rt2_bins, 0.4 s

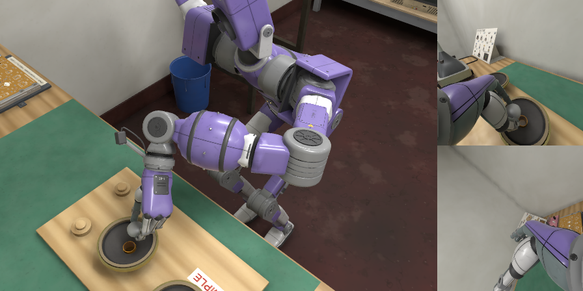R 467 -234 473, 89 45 -9, 44 -89 -4, 96, tips 15 -12 123, 21 106 124, 4 106 125, -13 107 122. L 669 164 119, 42 -18 -89, -39 -92 1, 20, tips 15 -21 125, 15 -68 125, 6 -44 68, -10 -41 61. Base. Camera 875 630 863, -48 -50 -72, -72 69 0

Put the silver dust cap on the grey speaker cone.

0 128 128 128 128 128 128 0 128 128 128 128 128 128 128 128 128 128 128 128 141 122 101 128 128 128 243 128 128 128 128 128 128 128 128 128 128 128 128 128 128 128
